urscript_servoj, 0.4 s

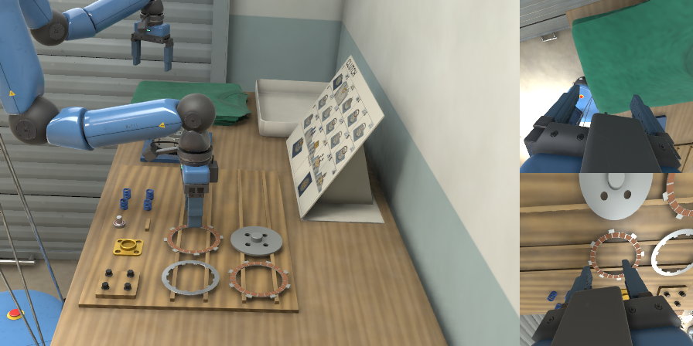R joints 28 7 98 1 -105 -14, 433 -400 68, 0 1 -100, -23 -97 -1, 57. L joints 16 24 86 0 -111 30, 553 352 137, 0 0 -100, 72 -70 0, 94. Torso joints 735. Base. Camera 43 -1519 777, 38 80 -46, 91 -40 7
servoj([0.4866, 0.1271, 1.7085, 0.0096, -1.8387, -0.2525]) # right
rq_move(102) # right
servoj([0.2795, 0.4223, 1.5067, -0.0028, -1.9303, 0.5208]) # left
rq_move(0) # left
set_torso([0.735])
set_base([0.000, 0.000, 0.0000])

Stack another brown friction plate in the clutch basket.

servoj([0.5288, 0.1344, 1.6347, -0.0004, -1.7722, -0.3031]) # right
set_base([0.000, 0.000, -0.0002])
